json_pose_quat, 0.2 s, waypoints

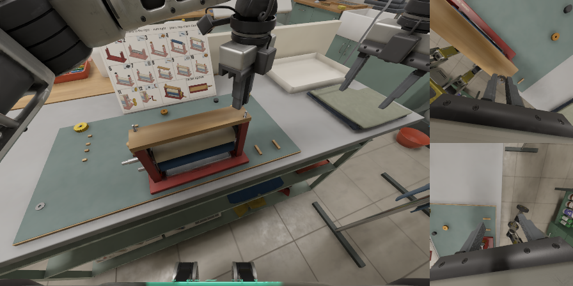R 420 -330 1118, 0 0 -100, -82 -57 0, 72. L 418 -59 1101, 0 0 -100, 77 -64 0, 19. Base. Head 0 50. Camera 117 1 1309, 64 0 -77, 0 -100 0
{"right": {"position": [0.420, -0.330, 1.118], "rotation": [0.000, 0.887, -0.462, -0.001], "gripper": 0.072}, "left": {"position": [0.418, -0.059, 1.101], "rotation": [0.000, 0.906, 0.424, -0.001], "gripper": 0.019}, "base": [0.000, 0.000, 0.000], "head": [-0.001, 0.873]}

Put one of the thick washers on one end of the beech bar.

{"left": {"position": [0.407, -0.072, 1.096], "rotation": [-0.001, 0.906, 0.423, -0.001], "gripper": 0.000}}
